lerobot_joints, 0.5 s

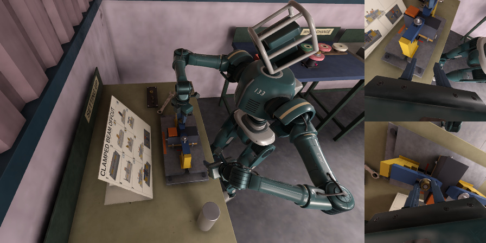R joints 93 31 -87 104 -86 94 -127, 429 -87 163, -1 1 -100, -35 94 1, 29. L joints 76 73 -75 110 -54 67 -61, 408 206 185, -1 -72 -69, -100 1 0, 44. Torso joints 466. Base. Camera 712 516 896, -29 -60 -75, -92 38 5
{"right_j1.pos": 92.7, "right_j2.pos": 30.7, "right_j3.pos": -86.7, "right_j4.pos": 103.9, "right_j5.pos": -86.1, "right_j6.pos": 93.7, "right_j7.pos": -127.3, "right_grip.pos": 27, "left_j1.pos": 76.1, "left_j2.pos": 72.8, "left_j3.pos": -74.9, "left_j4.pos": 110.3, "left_j5.pos": -54.2, "left_j6.pos": 67.2, "left_j7.pos": -60.5, "left_grip.pos": 40, "t1.pos": 465.7, "forward.pos": 0.0, "left.pos": 0.0, "turn_left.pos": 0.0}

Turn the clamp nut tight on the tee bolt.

{"right_j1.pos": 92.7, "right_j2.pos": 30.7, "right_j3.pos": -86.8, "right_j4.pos": 104.0, "right_j5.pos": -86.1, "right_j6.pos": 93.6, "right_j7.pos": -124.6, "right_grip.pos": 0, "left_j1.pos": 76.1, "left_j2.pos": 72.8, "left_j3.pos": -74.9, "left_j4.pos": 110.3, "left_j5.pos": -54.2, "left_j6.pos": 67.2, "left_j7.pos": -60.5, "left_grip.pos": 40, "t1.pos": 465.7, "forward.pos": 0.1, "left.pos": 0.2, "turn_left.pos": 0.0}
